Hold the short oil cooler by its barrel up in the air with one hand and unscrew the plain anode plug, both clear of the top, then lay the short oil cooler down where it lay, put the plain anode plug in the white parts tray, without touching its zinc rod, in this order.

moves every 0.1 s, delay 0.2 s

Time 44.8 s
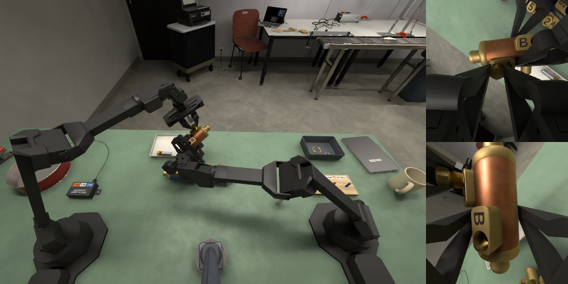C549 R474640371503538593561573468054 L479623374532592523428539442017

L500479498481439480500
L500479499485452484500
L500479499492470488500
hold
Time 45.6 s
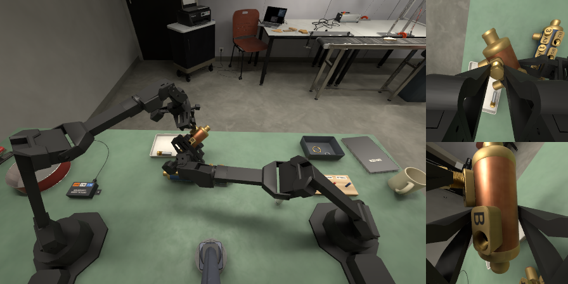C549 R474640371503538593561573468054 L479623374532592523512520403017

L494462498
L492458497
L490452496
L488447495
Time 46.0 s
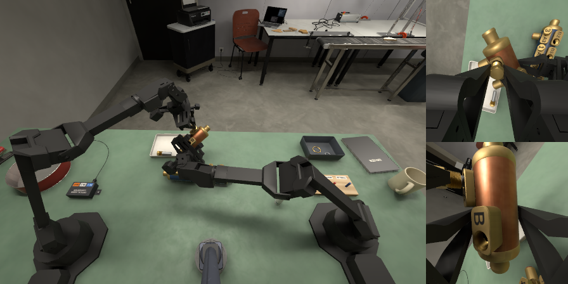C549 R474640371503538593561573468054 L479622374531592522512519403017

L487445494
L486445494
L486446493
L487449494
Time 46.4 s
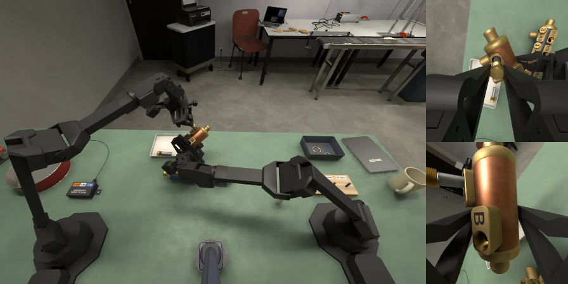C549 R474640371503538593561573469054 L477617373531592522512519403017

L488453494505500495500
hold
L493464496
L495467497
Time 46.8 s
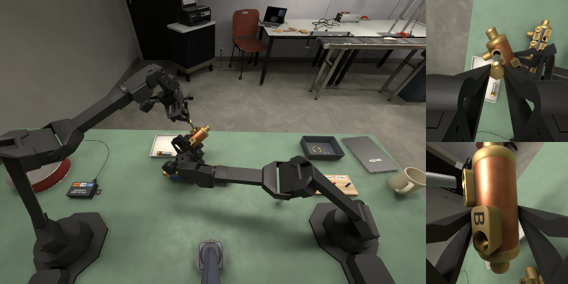C549 R474640371503538593561573469054 L474610371531592522512519403017

hold
R500465503
R502469505502501506500 L493468498505502495500
R507474509501503506500 L490467500506504496500
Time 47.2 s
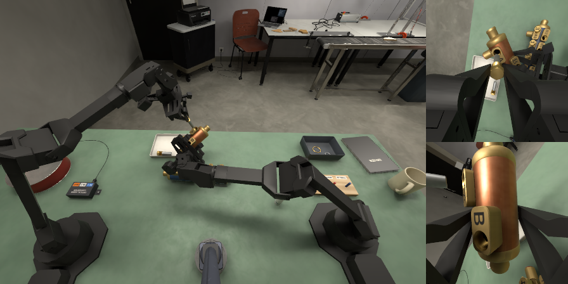C549 R474640371503538593561573469054 L473609371531592522512520403017

R514477518500507507500 L485465504507507497500
R523478528500510507500 L481464507509510498500
R533479537499514506500 L476469512511516499500
R541480543498517506500 L474476515514521501500
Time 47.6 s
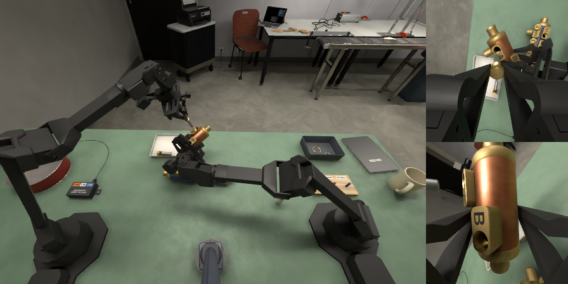C549 R476641373505540592559573465054 L471608373531592522507521402017

R548481545498520505500 L473484519518527504500
R552481546498521506500 L474493522522531507500
R554482543497522506500 L477502523526536509500
R553485538496521507500 L480509523528539511500
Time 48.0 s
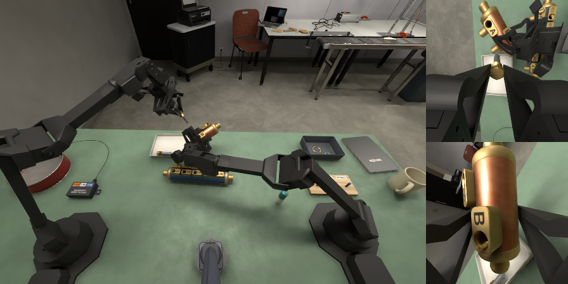C549 R488643384521545587551571451054 L465608378532592525481532407017

R548489529495521508500 L482514521530542513500
R540493518495520510500 L482517519530543515500
R530498505494519512500 L483517516531544516500
R520503495492518514500 L482516513531543517500
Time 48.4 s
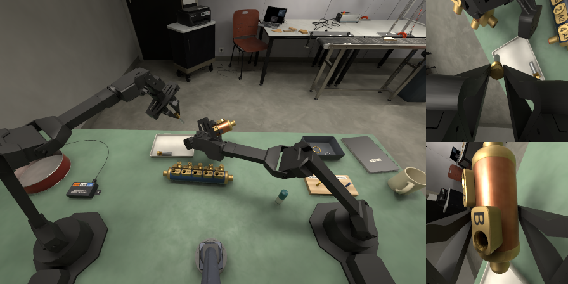C549 R505647395538553576536568436054 L460619386531589534438546436017

R513506485491518514500 L481515510531543519500
R508508478490517514500 L479513506530542520500
R504507475491517514500 L479512504529541520500
R502507475491515513500 L480509502528538519500
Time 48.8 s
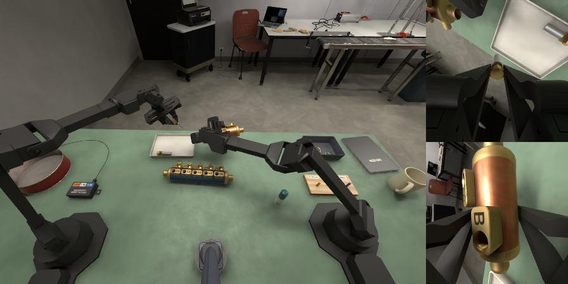C549 R511653393544564563517563424054 L456630390531585542411541482017

R502505478493514511500 L483505501525533516500
R502503483495511509500 L486500499522527513500
R501500490497508507500 L490494499517520510500
R500498495499505505500 L492488500514514506500
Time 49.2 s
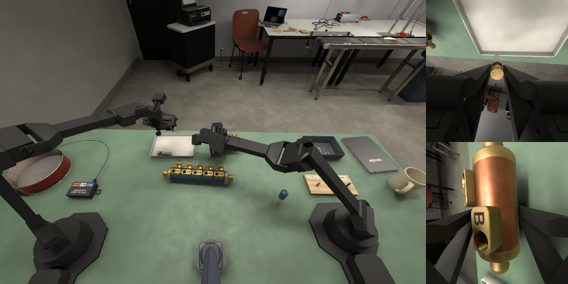C549 R512662384545577545494553415054 L449643391531581550408514536017

R500496500 L495483501510509502500
R500495502 L497480501
R500494503
R500493504 L500477501505500497500
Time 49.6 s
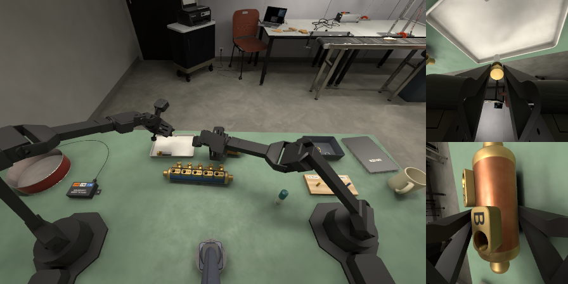C549 R512665381545580540488550414054 L447646390532579553414501551017

hold
hold
hold
R497487502502500502500
